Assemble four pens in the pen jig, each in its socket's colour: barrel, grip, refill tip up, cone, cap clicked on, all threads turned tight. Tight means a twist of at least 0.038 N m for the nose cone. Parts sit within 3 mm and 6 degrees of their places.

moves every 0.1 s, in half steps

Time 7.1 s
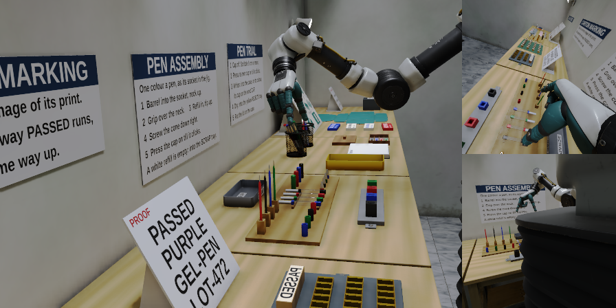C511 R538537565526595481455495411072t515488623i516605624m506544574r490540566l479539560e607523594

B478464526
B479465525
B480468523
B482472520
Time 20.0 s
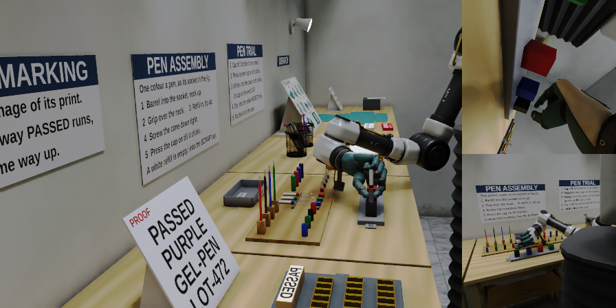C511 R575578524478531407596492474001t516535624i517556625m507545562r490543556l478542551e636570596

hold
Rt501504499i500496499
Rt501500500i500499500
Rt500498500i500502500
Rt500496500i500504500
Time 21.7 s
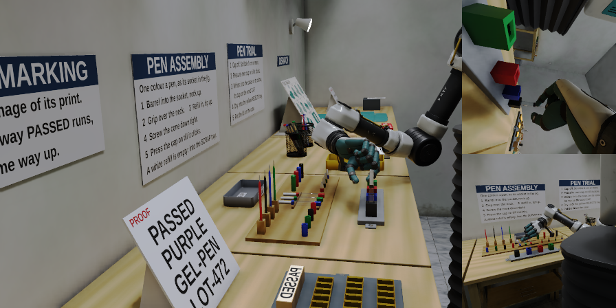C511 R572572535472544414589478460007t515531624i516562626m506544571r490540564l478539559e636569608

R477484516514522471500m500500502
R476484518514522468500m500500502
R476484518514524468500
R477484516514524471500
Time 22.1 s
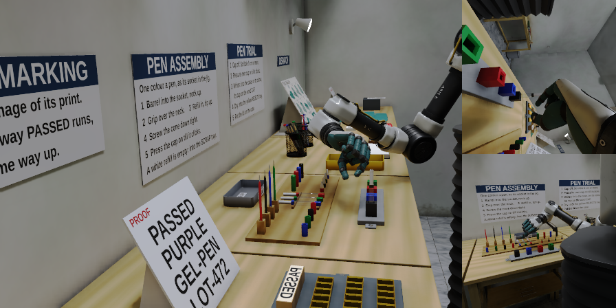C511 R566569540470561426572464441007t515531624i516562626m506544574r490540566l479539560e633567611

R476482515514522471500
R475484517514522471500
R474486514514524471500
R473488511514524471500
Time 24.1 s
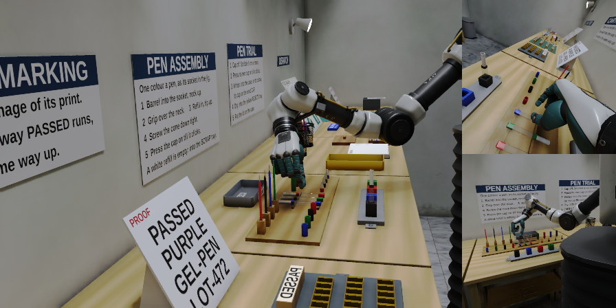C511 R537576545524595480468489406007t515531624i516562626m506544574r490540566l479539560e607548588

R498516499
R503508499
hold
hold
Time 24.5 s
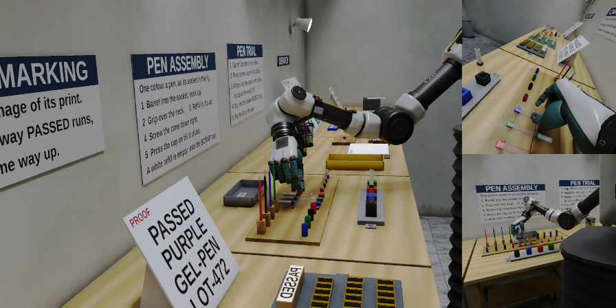C511 R536579546525595481466491406007t515531624i516562626m506544574r490540566l479539560e607548587

hold
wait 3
R503514499498500499500
R503530499497500498500
R503540499
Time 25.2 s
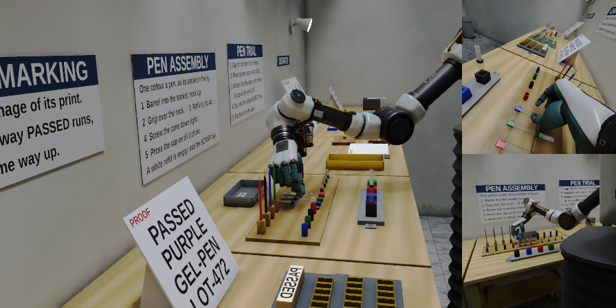C511 R536582545526594480466490406007t515531624i516562626m506544574r490540566l479539560e607548587

R503536499
R503522499
hold
hold
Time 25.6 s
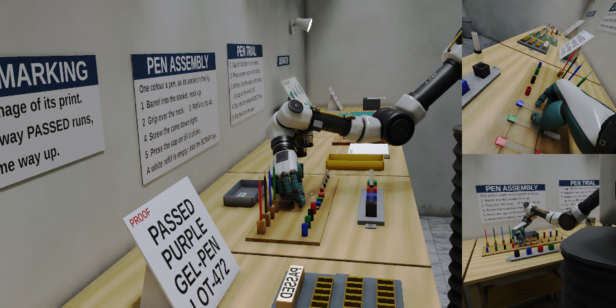C511 R536588546527594480466489406007t515531624i516562626m506544574r490540566l479539560e608549587

hold
Rt500505500i500494500
hold
Rt500505500i500494500
Rt500501500i500495500
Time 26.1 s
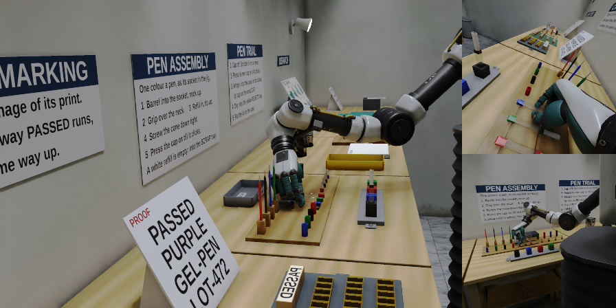C511 R536587546526594480466489406001t515535625i516558626m506544574r490540566l479539560e608549587

Rt500504499i501494498m500500499
Rt501509497i502490496m500500497r500500497l500500497
R503490499
R503478499t501512497i501490497m500500497r500500497l501500497
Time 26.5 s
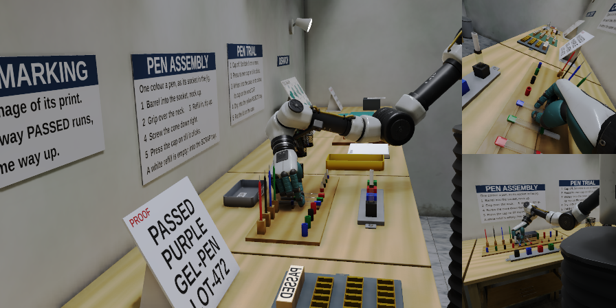C511 R536587546526594480466489406000t515535625i516556626m506544572r490540564l479540558e608549587

R503466499t501511497i501490497m500500497r500500497l501501498
R503462499t501510497m500500497l501501498
R501468498m500500497r500500497l500500498
Rm500500497r500500497l500500498
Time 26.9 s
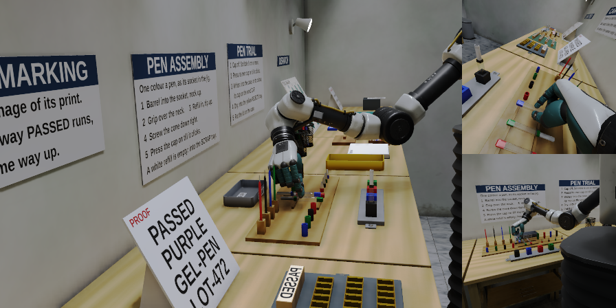C511 R536581546526594480466489406000t515536624i516556626m506544568r490540561l479540555e607548588

hold
R503496499m500500497r500501497l500501498
hold
R504494498499498502500
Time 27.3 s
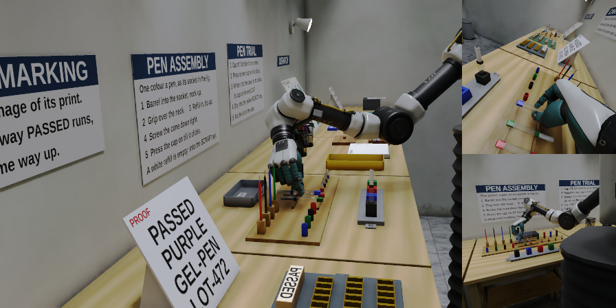C511 R536580546526594480466489406000t515536624i516556626m506544565r490541557l478541552e607548588

R511492498496494507500m500501498r500501499l500501498
R518486498494490513500
R524480499489484519500
R530476498485480526500r499502499
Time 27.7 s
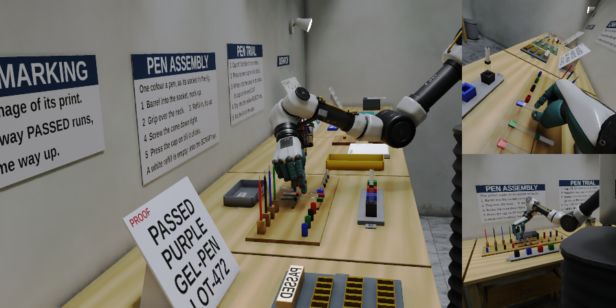C511 R539578545520595477474483405000t515536624i516556626m506545563r490542556l478542551e610551590

R533474498486478529500
R534474496486478529500
R533474498486478529500
R533476498484478528500
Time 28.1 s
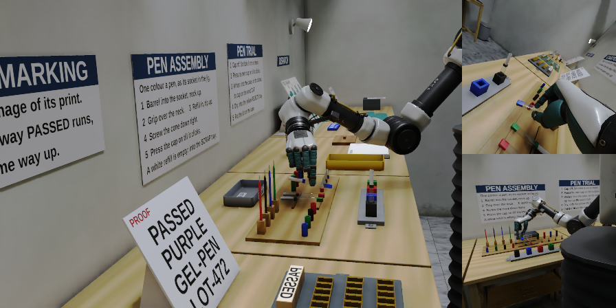C511 R544574545504595469494469405000t515536624i516556626m506545563r490543556l478542550e616557595

R533476498484478528500
R530478498484478528500
R530476498486478529500
R532476499486478529500
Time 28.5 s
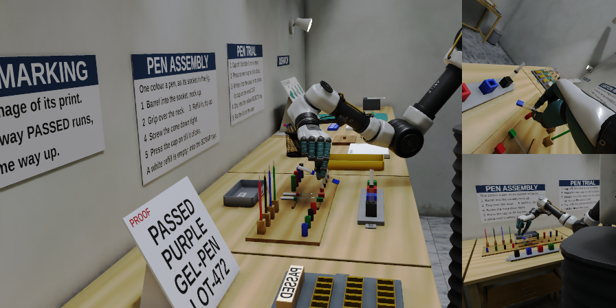C511 R550569545491590458516459410000t515536624i516556626m506545563r490543556l478542550e620560602

R533478498487478527500
R533480498485478526500
R531484497484478528500
R531488497486478529500
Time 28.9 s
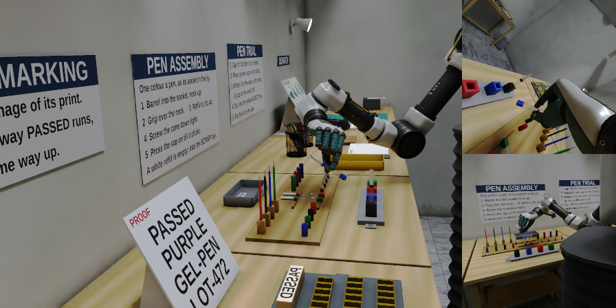C511 R556565544481582446538455419000t515536624i516556626m506545563r490543556l478542550e624562608

R532492495486478529500
R532496495484478528500
R532500495484478528500
R532502495486478529500
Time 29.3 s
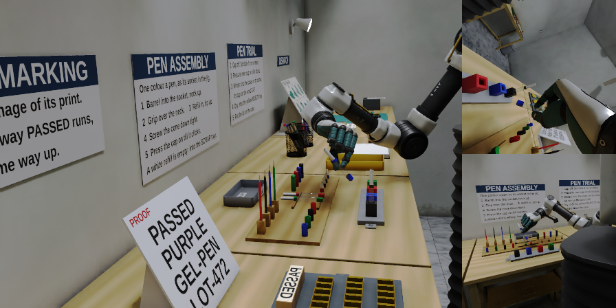C511 R562564543475571434559457432000t515536624i516556626m506545563r490543556l478542550e628564612

R531504497486478529500
R532506495486478529500
R532508495486478529500
R530506494486478529500
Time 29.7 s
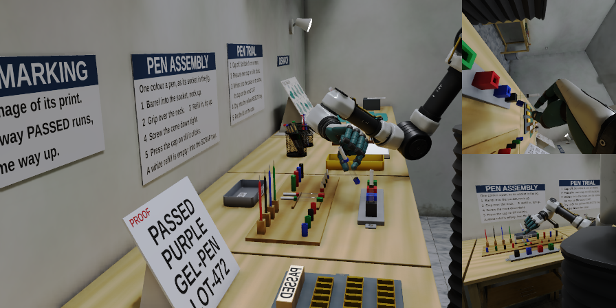C511 R568566542473558423577465446000t515536624i516556626m506545563r490543556l478542550e632565615

R529506496487478527500
R529506496487478527500
R530508494486478529500
R530506494484478528500
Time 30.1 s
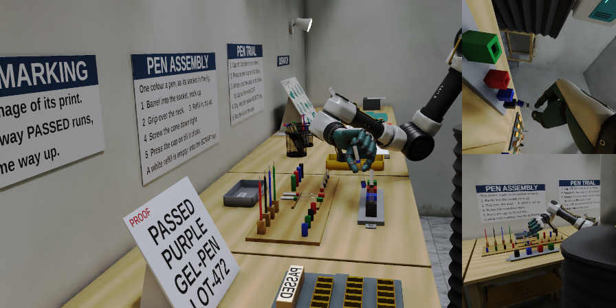C511 R574567541475544414590477462000t515536624i516556626m506545563r490543556l478542550e634566616

R529506493487478527500
R526506493488480526500t503510497
R521504494489484519500
R514502497494490513500
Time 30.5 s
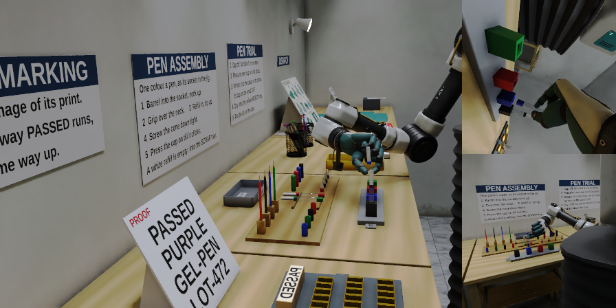C511 R579568540481531407597490477000t516536625i516556626m506545563r490543556l478542550e636567615

R508498498
hold
hold
hold
Rt500510497
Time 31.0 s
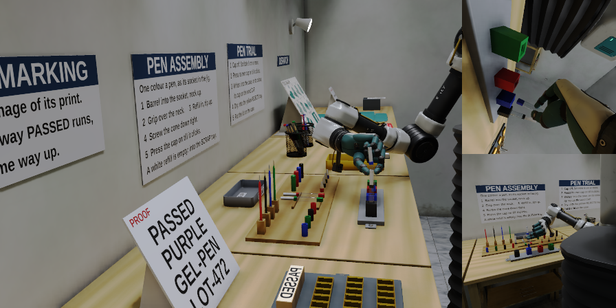C511 R580568540482530406597492479000t516535625i516556626m506545563r490543556l478542550e636567615

hold
hold
R501502498501498506500
R501506498502498511500
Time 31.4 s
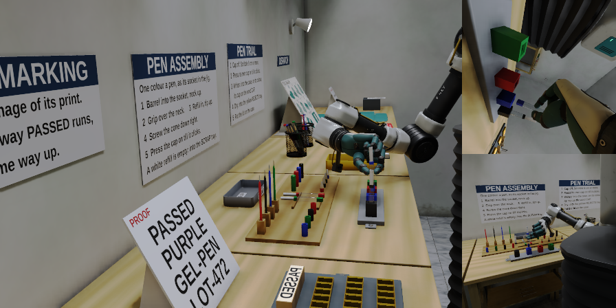C511 R580569540482530406598493479000t515536624i516556626m506545563r490543556l478542550e636567615

R502510497504498512500
R504514498503500509500
R504522498501500506500
R501530498
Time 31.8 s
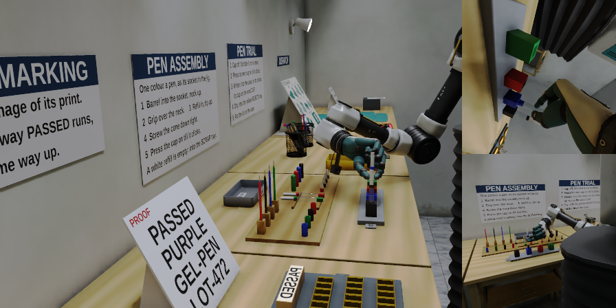C511 R580571540481530407598500480000t515536624i516556626m506545563r490543556l478542550e637568613

R501534498
R503530499
R503518499
hold
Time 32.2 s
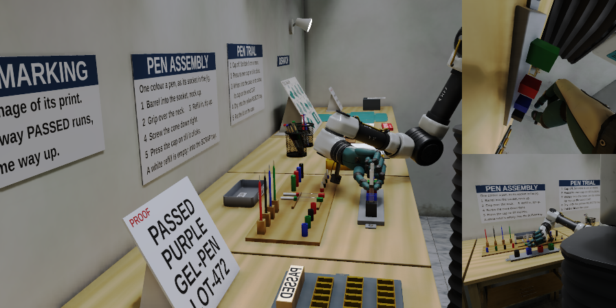C511 R580578540481530406598500480000t515536624i516556626m506545563r490543556l478542550e639569612

hold
hold
Rt501505499i501495499
Rt499500500i500499500
Rt500498500i500502500
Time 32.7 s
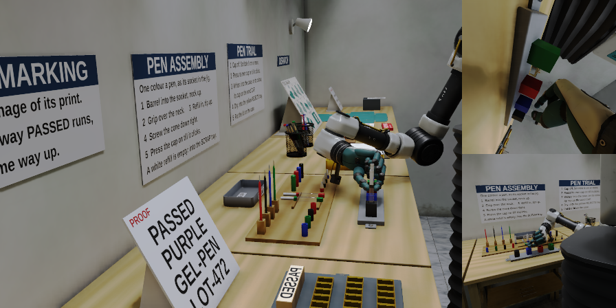C511 R579579540481530406598500480001t515535625i516557627m506545563r490543556l478542550e639569612

Rt500496500i499504500
Rt500495500i499507499m500500502r500499502l500499501
Rm500501504r501496503l501498505
Rt500499499i500503499m500500505r500499505l500499504
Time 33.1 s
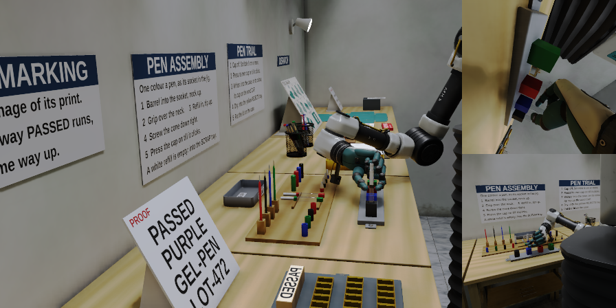C511 R579579540481530407598500480009t515530625i515562626m506545565r490542557l478541552e639569612

Rt500501500m500498507r500499504l501498506
R504490508i500499500r500501505
R511480527t500501500r500499505l501499504
R509472537503504495500m500500502
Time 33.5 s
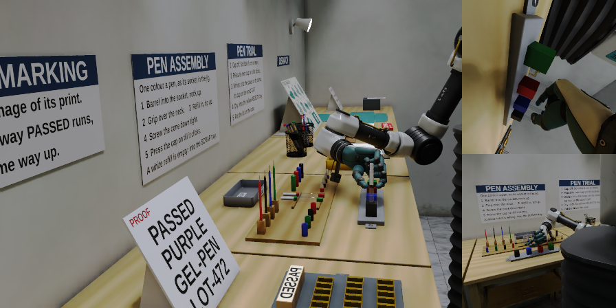C511 R580578541481530407598500480007t515531625i515563625m506543571r490541563l479539558e639569615

R500470536507512486500m500500502r500500502
R488472526511520476500m500500502r500500501
R480478516513524473500
R477482509514524471500
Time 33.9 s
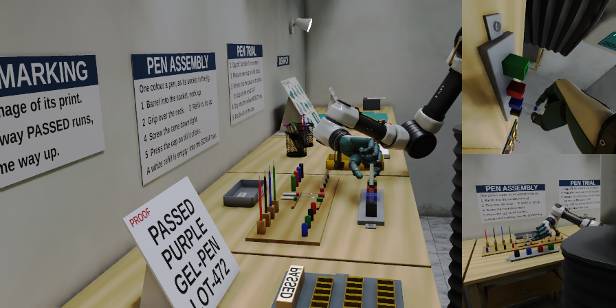C511 R578573548475540412594488468006t515531624i515563626m506543574r490540566l479539559e638565624

R476482508514524471500
R474482507514524471500
R474484507514524471500
R475484505514524471500
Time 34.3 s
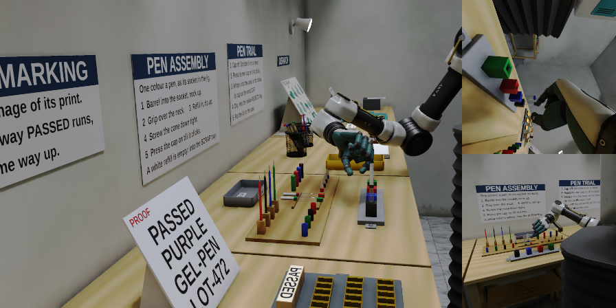C511 R572570550470555422583474451006t515531624i515563626m506543574r490540566l479539559e636564625

R477484506514524471500
R477484506514524471500
R474484507516524472500
R474484507516524472500
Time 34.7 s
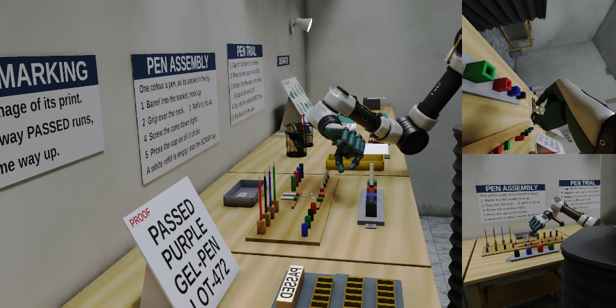C511 R566568552471569434567465434006t515531624i515563626m506543574r490540566l479539559e633562624

R474486507514524471500
R474490507514524471500
R474492507514524471500
R474496507514524471500
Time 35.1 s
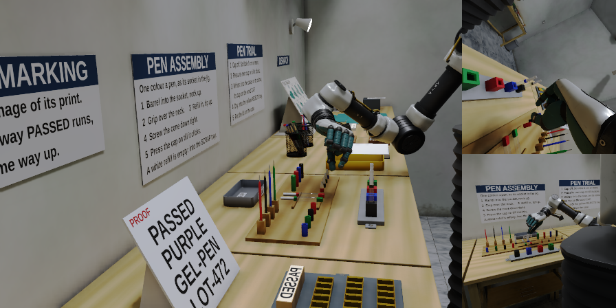C511 R561567554477581447546461420006t515531624i515563626m506543574r490540566l479539559e629561621

R476498508515524474500
R476502508516524472500
R476504508514522471500
R476508508514524471500
